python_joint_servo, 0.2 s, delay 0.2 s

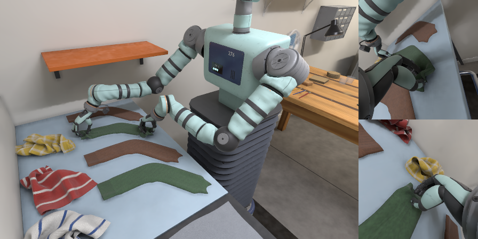R joints 37 21 1 69 39 -74 23, 618 -309 812, 0 0 -100, 100 1 0, 15, tips 13 29 102, 17 55 104, 4 60 104. L joints 43 2 -61 89 42 -79 47, 361 -165 812, 1 0 -100, -58 82 0, 15, tips 14 -30 102, 18 -56 104, 4 -60 104. Torso joints 270. Base. Camera 727 594 1414, -49 -69 -53, -83 56 3
right.servo_j([0.642, 0.362, 0.022, 1.200, 0.689, -1.297, 0.397])
right.gripper.move(0.015)
right.move_thumb(0.013, 0.029, 0.102)
right.move_index(0.017, 0.055, 0.104)
right.move_middle(0.004, 0.060, 0.104)
left.servo_j([0.754, 0.030, -1.072, 1.561, 0.728, -1.387, 0.815])
left.gripper.move(0.015)
left.move_thumb(0.014, -0.030, 0.102)
left.move_index(0.018, -0.056, 0.104)
left.move_middle(0.004, -0.060, 0.104)
torso.move(0.270)
base.move(0.000, 0.000, 0.000)

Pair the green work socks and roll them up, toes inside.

right.servo_j([0.642, 0.362, 0.022, 1.198, 0.689, -1.296, 0.397])
right.gripper.move(0.000)
right.move_thumb(0.014, 0.037, 0.100)
right.move_index(0.017, 0.047, 0.103)
right.move_middle(0.004, 0.052, 0.104)
left.servo_j([0.754, 0.028, -1.073, 1.558, 0.729, -1.388, 0.815])
left.gripper.move(0.000)
left.move_thumb(0.014, -0.039, 0.100)
left.move_index(0.018, -0.047, 0.102)
left.move_middle(0.004, -0.052, 0.103)
